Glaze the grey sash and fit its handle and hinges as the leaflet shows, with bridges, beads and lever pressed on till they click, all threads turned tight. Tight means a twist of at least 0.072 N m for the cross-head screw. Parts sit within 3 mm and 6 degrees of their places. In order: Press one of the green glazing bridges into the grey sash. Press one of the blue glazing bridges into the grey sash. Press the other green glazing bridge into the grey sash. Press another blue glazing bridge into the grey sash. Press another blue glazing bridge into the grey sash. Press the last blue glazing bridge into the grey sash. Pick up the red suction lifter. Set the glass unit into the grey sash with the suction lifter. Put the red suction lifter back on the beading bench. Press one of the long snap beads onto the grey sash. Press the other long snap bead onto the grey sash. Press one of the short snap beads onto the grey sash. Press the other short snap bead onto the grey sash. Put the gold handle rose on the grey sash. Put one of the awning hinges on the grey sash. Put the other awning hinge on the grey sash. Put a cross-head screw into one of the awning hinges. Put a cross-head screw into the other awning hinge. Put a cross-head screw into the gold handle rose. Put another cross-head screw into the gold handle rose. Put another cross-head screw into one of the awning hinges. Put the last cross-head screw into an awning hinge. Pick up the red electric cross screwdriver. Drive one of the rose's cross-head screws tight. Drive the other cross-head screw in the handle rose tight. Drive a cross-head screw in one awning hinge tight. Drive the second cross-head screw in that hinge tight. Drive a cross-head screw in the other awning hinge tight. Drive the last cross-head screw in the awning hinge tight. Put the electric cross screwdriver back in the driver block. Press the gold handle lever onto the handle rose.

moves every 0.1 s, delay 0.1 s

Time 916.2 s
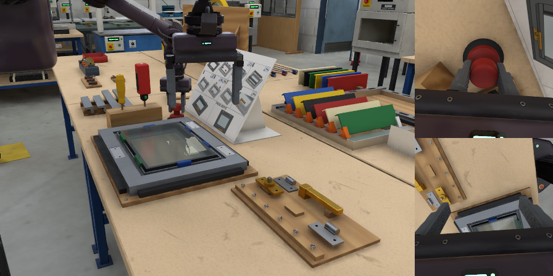C522 R498550413500600500402500482110e484462343 L470607577501600500598499482038e410497553

hold
L500499500500500500500
hold
hold
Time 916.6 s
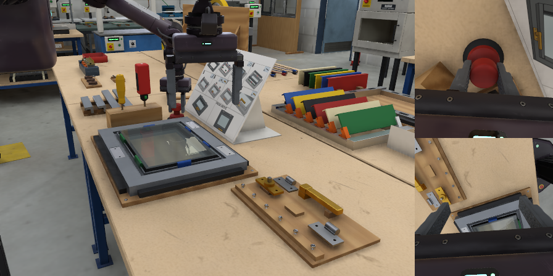C522 R498551413500600500402500482110e484462343 L470607578501600500598499482038e410497553

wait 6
L499499499500500500519
hold
hold
hold
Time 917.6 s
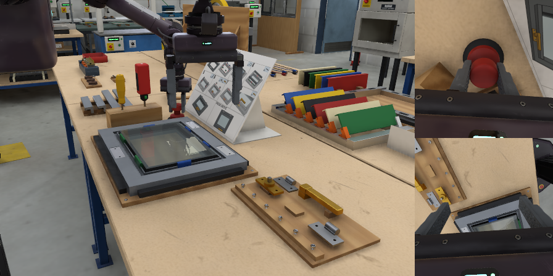C522 R498550413500600500402500482110e484462343 L470607578501600500598499482038e410497553

hold
hold
L498496499
L498491498500500501500
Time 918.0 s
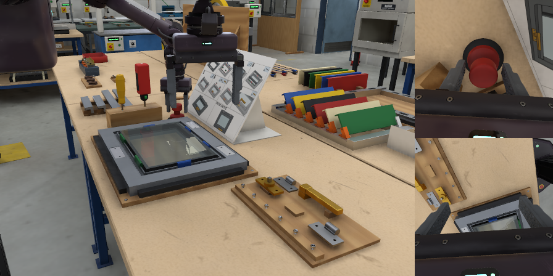C522 R498551413500600500402500482110e484462343 L470607578501600500598499482057e410497553

L498483498
L499475498
L497472502500499500500
L494475507500496499500
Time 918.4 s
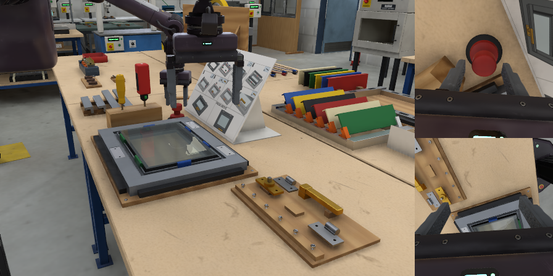C522 R498551413500600500402500482110e484462343 L470598577500600500598500482057e408493554

L488480517500493499500
L480486530500492499500
L472489537500491499500
L462490536500490499500
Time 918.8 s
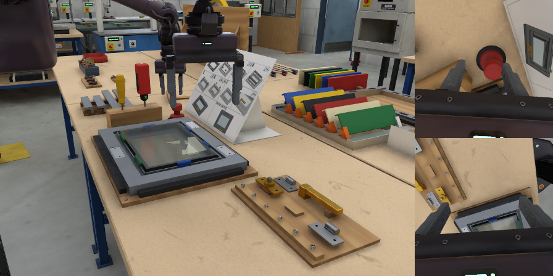C522 R498551413500600500402500482110e484462343 L463591588502600500600498493057e402489557

L453489527500488498500
L446490514500487498500
L442492503500486499500
L442492499500485499500
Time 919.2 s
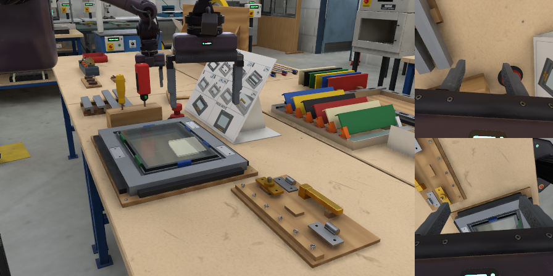C522 R498550414500600500402500482110e484462343 L442587598504600500599496512057e384488560

L443494501500486498500
L443495504500488498500
L445496508500490499500
L451497510501492500500
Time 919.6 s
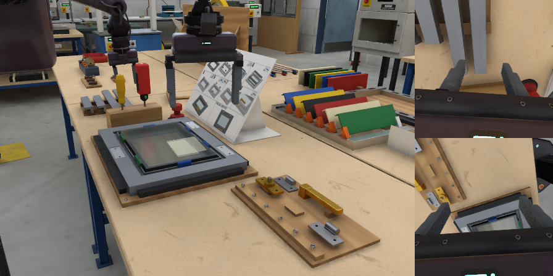C522 R498550413500600500402500482110e484462343 L416584599507600502595493532057e357489558

L461499509500494500500
L473500507500496500500
L485499505500497500500
L494499501
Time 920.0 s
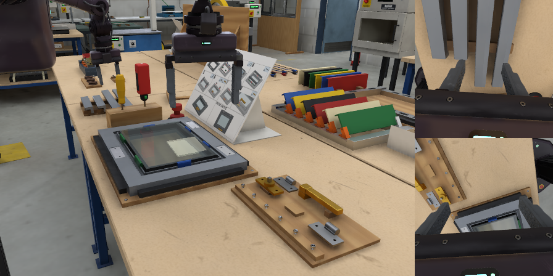C522 R498550413500600500402500482110e484462343 L401584603507600503592493540057e346491553

hold
hold
hold
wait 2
L500498498
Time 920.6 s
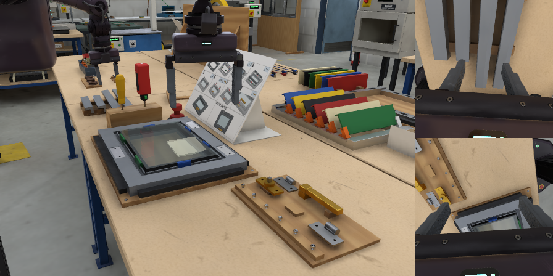C522 R498550413500600500402500482110e484462343 L400584604507600502591493540057e345491553

hold
L500499498
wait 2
L500499499501500500483
hold
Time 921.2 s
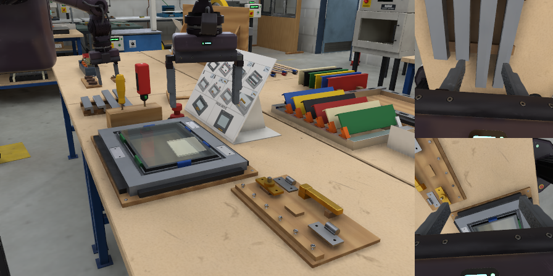C522 R498550413500600500402500482110e484462343 L400584603507600502591493540057e345491553

L499498498
hold
hold
hold
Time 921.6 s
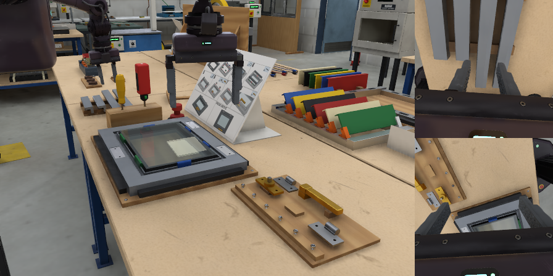C522 R498550413500600500402500482110e484462343 L400584603507600503591492540040e344491553

L499501500
L497507507
L495515514
L492524522
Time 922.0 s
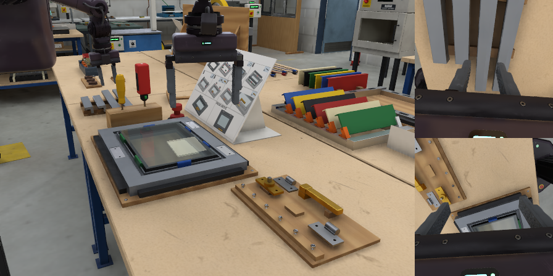C522 R498550413500600500402500482110e484462343 L399587606507600503591492540040e346491553

L490530527
L493530522
L496526513
L498518505
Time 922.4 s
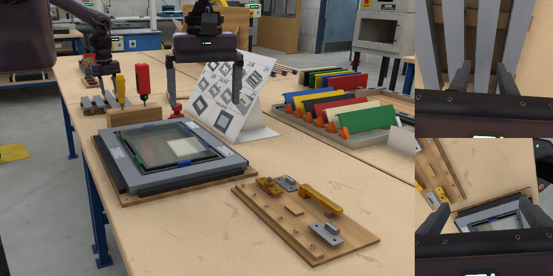C522 R498550414500600500402500482110e484462343 L396600616507600503591493540040e357492558

L499511500
L500508498
L500506499
L500503499
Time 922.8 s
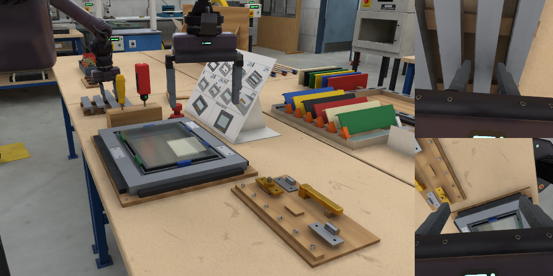C522 R498550413500600500402500482110e484462343 L396606617507600503591493540040e362494559

hold
hold
hold
L499498499500500500478
hold
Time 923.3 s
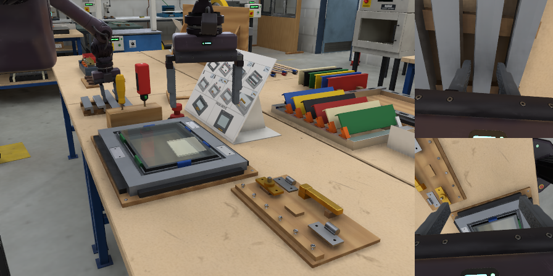C522 R498550413500600500402500482110e484462343 L396606617507600503591492540040e362494559

hold
hold
hold
hold
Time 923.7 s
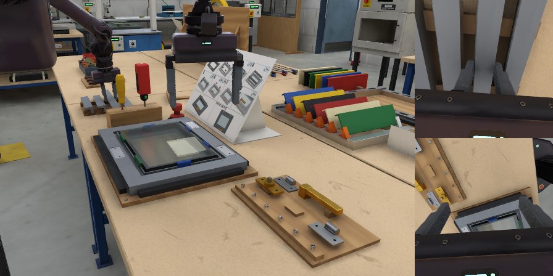C522 R498550413500600500402500482110e484462343 L396606617507600503591493540030e362494559

hold
L500497498499500503500
L500493499498500506500
L501485499
L500477497500502501500
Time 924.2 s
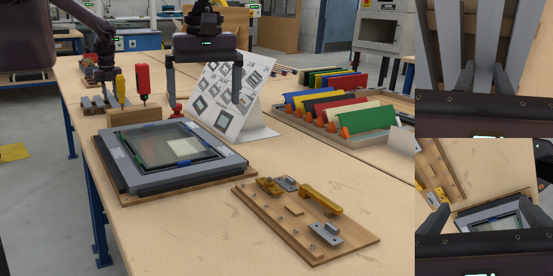C522 R498550414500600500402500482110e484462343 L396604617501600501591498540030e365495559

L497475493500512500500
L494477488500523500500
L494479483500529500500
L494479480499532501500
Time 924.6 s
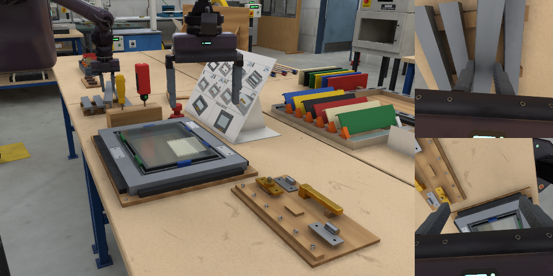C522 R498550413500600500402500482110e484462343 L395595614501600501599498517030e358491558

L495481477499533501500
L496484474500533501500
L496488469500531501500
L497490464500527500500
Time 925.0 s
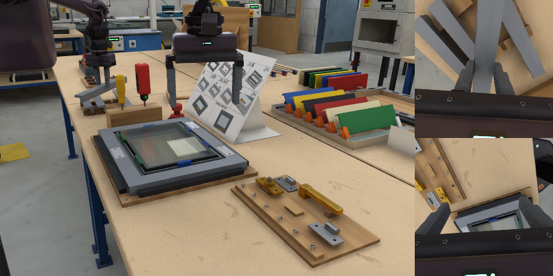C522 R498550414500600500402500482110e484462343 L393587604500600501594500466030e347491554

L499495455500520500500e474506484
L500499447500513500500
L502500444500509500500
L503501444500507500500
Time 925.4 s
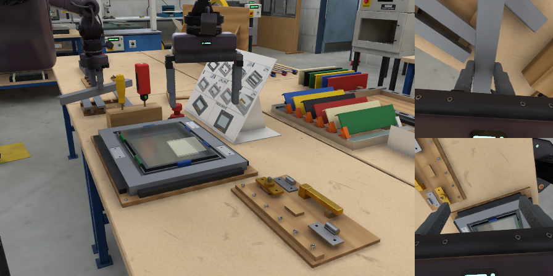C522 R498550413500600500402500482110e484462343 L393586583500600501581501441030e335494547

L506502445500506500500
L508502446500505500500e495494497
L510502449500495500500e502491503
L511502453499483499500e506495505
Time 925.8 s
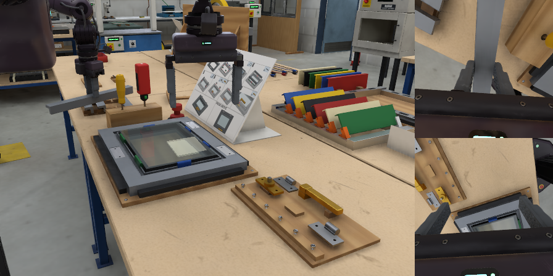C522 R498550413500600500402500482110e484462343 L396587559500600502577502436030e329492542

L512502457499474499500e510500508
L513501459499469500500
L515501460499468500500
L517502460500467500500
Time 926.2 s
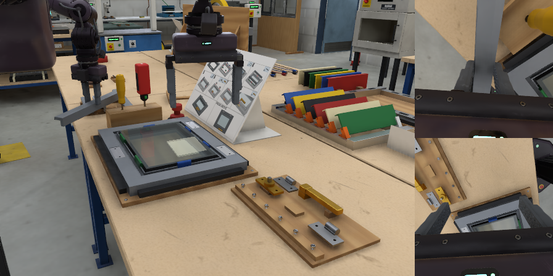C522 R498550413500600500402500482110e484462343 L402588540500600501596501472030e333491546

L518502459500467500500
L519502459499467499500
L518502461499467499500
L517502463499467500500
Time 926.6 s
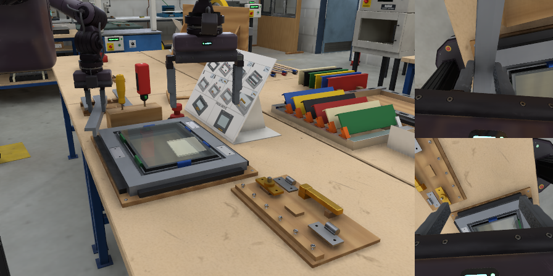C522 R498551413500600500402500482110e484462343 L411589523500600501597500523030e349492555

L516501467500467500500e555502512
L516500470500470499500e552500507
L513500476500490500500e544502503
L510500481500511500500e535503500
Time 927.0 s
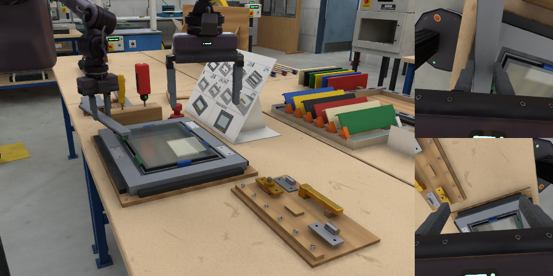C522 R498551413500600500402500482110e484462343 L419590509500600501579500562030e372493560

L509500485500524500500e529501500
L508500487500531500500
L508500488500533500500
L508499488500532500500e526497495
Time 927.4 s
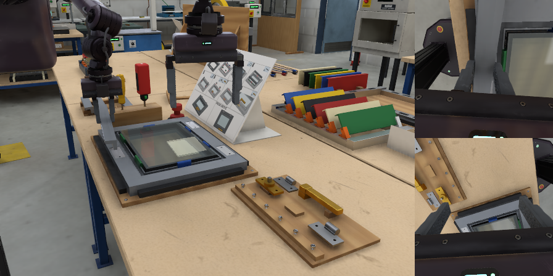C522 R498550413500600500402500482110e484462343 L423591502500600501596500527030e387493560

L508499488500532500500e528493494
Re501499502 L508499488500533500500e527495493
L508499488501532500500
L509500488501532500500
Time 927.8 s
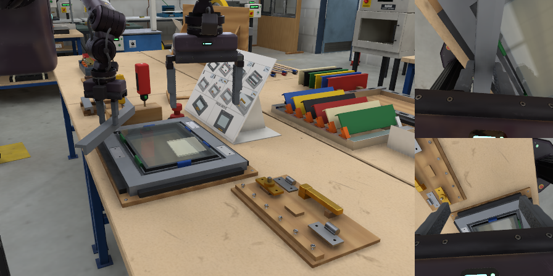C522 R498550413500600500402500482110e484463343 L427590497500600502597501476030e398492558

L508500489500533500500
L509498489500532500500
L510499489500532500500
L509499489501533499500e520495491
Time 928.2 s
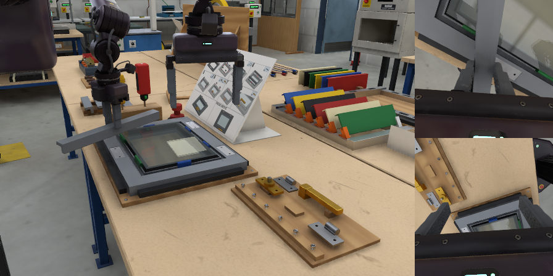C522 R498551413500600500402500482110e484462343 L432591492500600502573501432030e408492554

L509499490501533499500e518495492
L507499492500530500500e514495493
Re501501501 L504499495500518500500e507497496
hold
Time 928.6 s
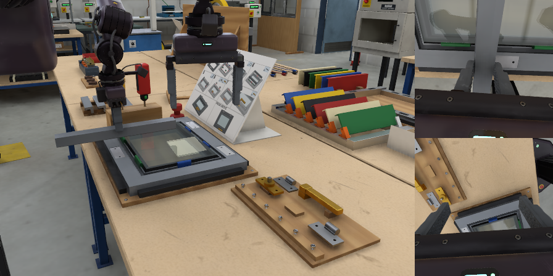C522 R498551413500600500402500482110e484463343 L436591488502600503535502406030e416490550

hold
L497501500
L499499499500503500500
L503499496500515500500
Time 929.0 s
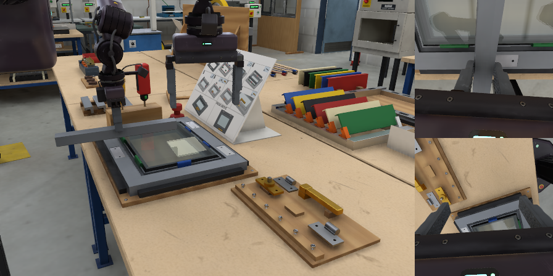C522 R498551413500600500402500482110e484462343 L436591488502600503533502406030e417490550

L507499493500527500500
L508499491500532500500
L508499491500532499500
L507499491500532499500e511495493
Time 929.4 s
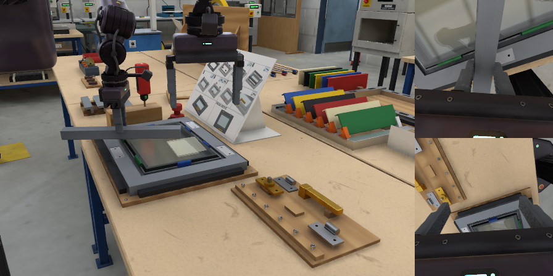C522 R498551413500600500402500482110e484462343 L439591485503600502492502400030e420489548

L507499491500533499500e511493492
L507499491500533499500e510492492
L507499491499532500500
L507499492499532500500
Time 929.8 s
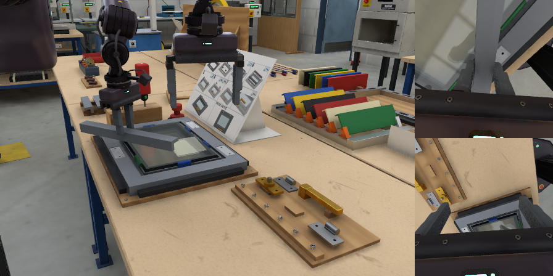C522 R498551413500600500402500482110e484462343 L443591481504600500445502417030e425486544

L506499493500531499500
L503499495500528499500
L501500497500524500500
L502505496500514500500
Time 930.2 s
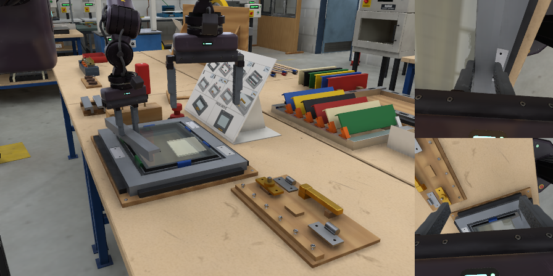C522 R498551413500600500402500482110e484462343 L445590478504600498414503450030e428484542

L503509495
L502507497
hold
hold
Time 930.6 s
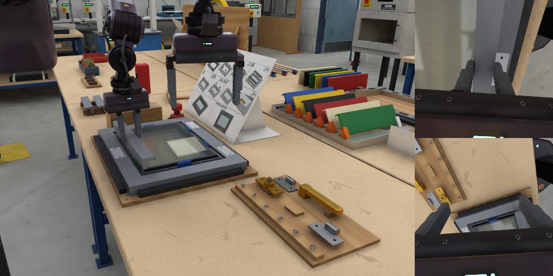C522 R498551413500600500402500482110e484462343 L447594476504600498410502457030e430486540

hold
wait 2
L499499502500501500500
hold
L498500501
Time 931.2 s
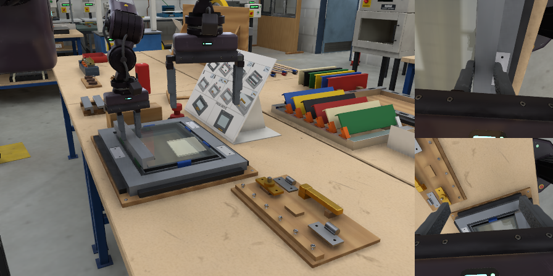C522 R498551413500600500402500482110e484462343 L447593477504600498410502457030e430486540

hold
hold
L496502506
L494506512499499500500
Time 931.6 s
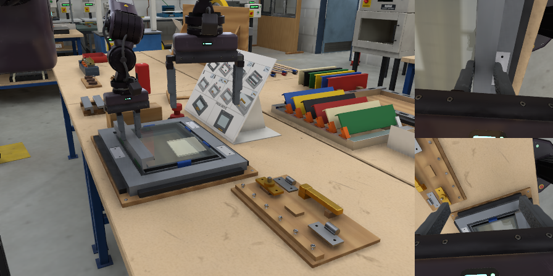C522 R498551413500600500402500482110e484462343 L446594477504600498410502457030e430486540

L494509514
L494510513
L496509507
L498507503
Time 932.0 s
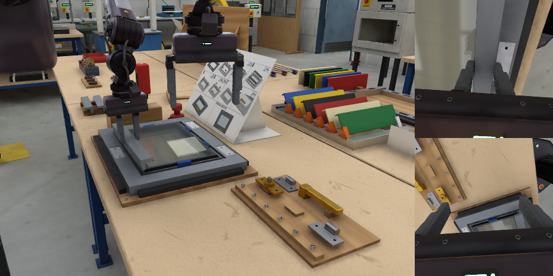C522 R498551413500600500402500482110e484462343 L444598483503600497410502456030e425488544

L499504501
L499501502
L499501502
L499502501502500500500
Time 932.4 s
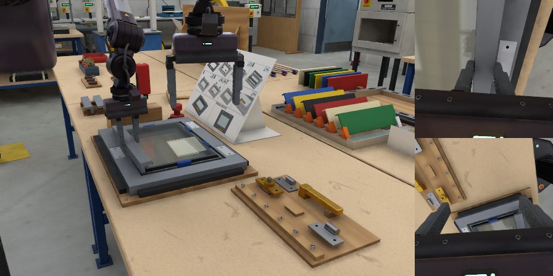C522 R498551413500600500402500482110e484462343 L444600483503600497410501456030e424489545

L499503501503500500500
L499503501503500501500
L499504500
L499505500
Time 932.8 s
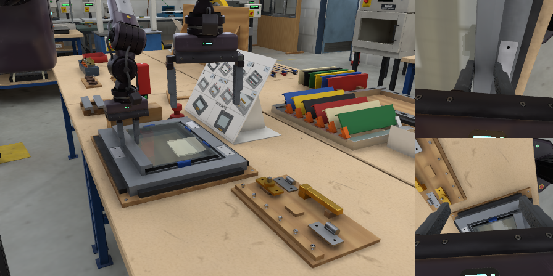C522 R498551413500600500402500482110e484462343 L444601483501600499410500457030e427490543

L498505500
L498507500
L498508500
L498510501
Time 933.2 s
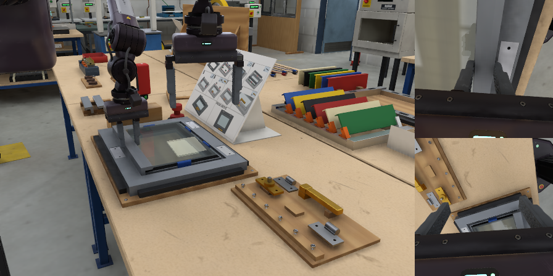C522 R498551413500600500402500482110e484462343 L444602483502600500410502456030e427490542

L498511501
L498513501
hold
L498512501500500500500
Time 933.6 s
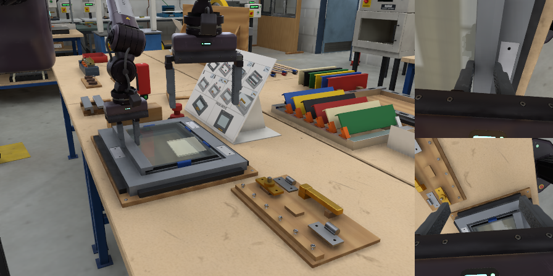C522 R498551413500600500402500482110e484462343 L444602483502600500410502457030e427490542

L498509501
L498505501e502501498
L498502501e502498498
L498499501
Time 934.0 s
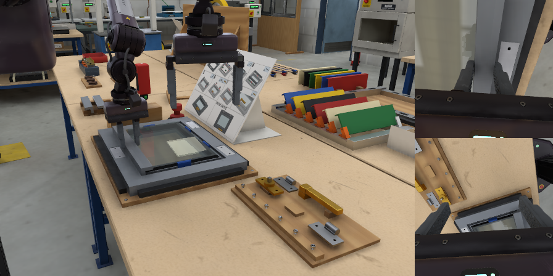C522 R498551413500600500402500482110e484462343 L444602483502600500410502457030e428490542

L498498501
hold
hold
L498499500
hold
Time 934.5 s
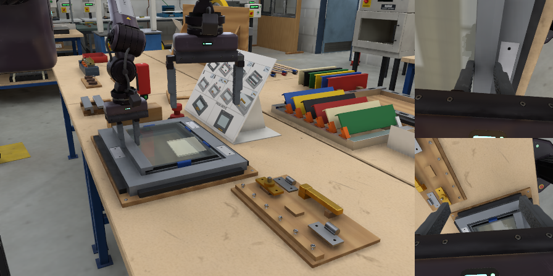C522 R498550413500600500402500482110e484462343 L444602483502600500410502457030e428490542

hold
hold
L498499500500500500510
hold
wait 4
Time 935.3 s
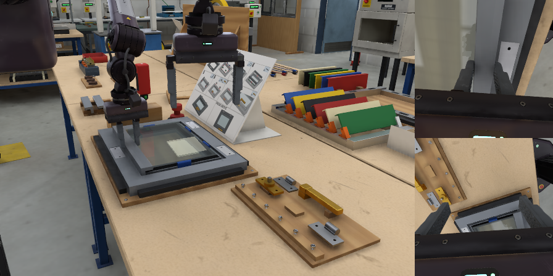C522 R498551413500600500402500482110e484462343 L444602483502600500410502457037e428490542

L499495501
L499484501
L497476502500498500500
L495476506500492500500
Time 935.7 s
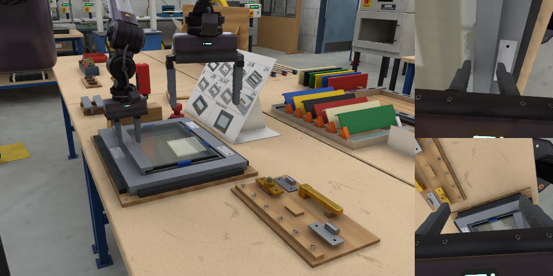C522 R498551413500600500402500482110e484462343 L444598483502600500410502457040e427487542

L489482514500485501500
L481489525500479501500
L475493534499474500500e451505529
L470494541499473500500e433508532
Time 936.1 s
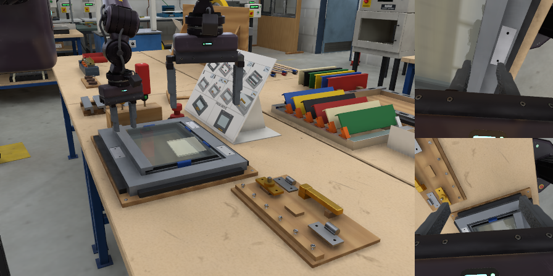C522 R498551413500600500402500482110e484462343 L439590489501600501421501439040e418483549

L466494545499474501500
L465494547500475501500
L465495545500475501500
L469496538499472501500
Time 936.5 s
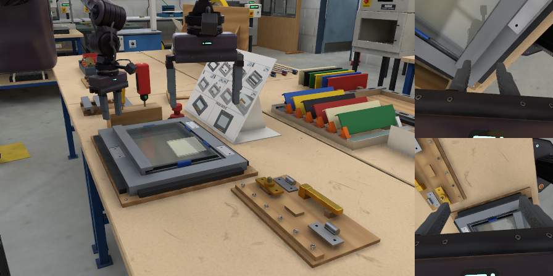C522 R498550413500600500402500482110e484462343 L425588509501600500452500412040e383485560

L473497533499469500500
L472497536500467500500
L469498540500467501500e439510474
L467498542499467501500e448502472
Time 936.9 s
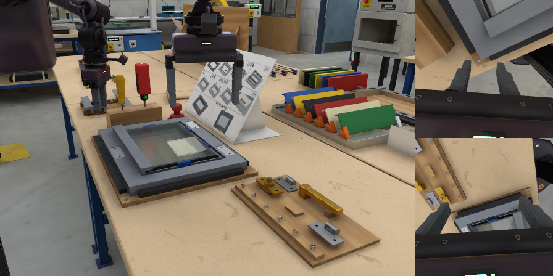C522 R498550413500600500402500482110e484462343 L412586526501600498497498400040e348492554

L466497544499467500500e457495471
L470497543500467500500
L476497540500467500500e482492485
L482498539500467500500
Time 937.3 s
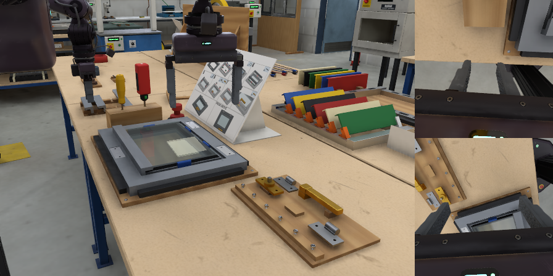C522 R498550413500600500402500482110e484462343 L398585545502600497546496412040e328491541

L486498540500467500500
L492498544500467499500
L496498547500468499500
L504499550500468499500
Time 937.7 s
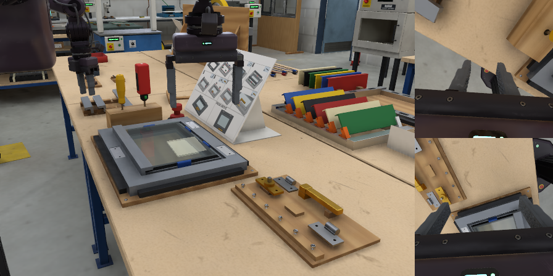C522 R498550413500600500402500482110e484462343 L391584564504600497584495446040e325490539

L512499553500467499500
L521499554500467500500
L528499553500468500500
L531499548501470499500
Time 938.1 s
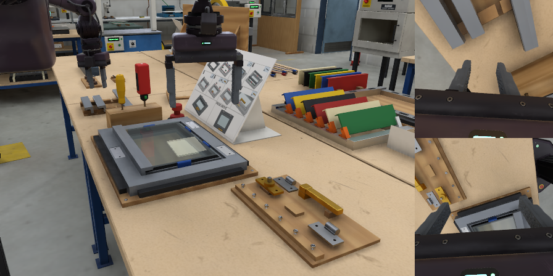C522 R498550413500600500402500482110e484462343 L396584588506600499600494495040e336490548

L530499541501472500500
L523499529501478500500
L515499518501486499500
L506499509501493500500
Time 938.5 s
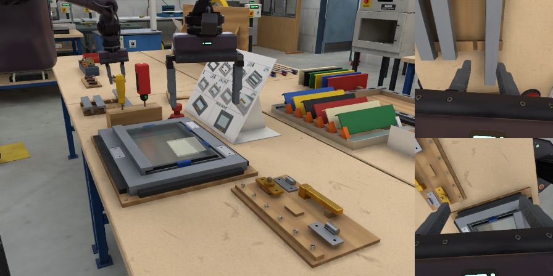C522 R498551414500600500402500482110e484462343 L409585606507600501593493536040e354491557

hold
hold
hold
hold
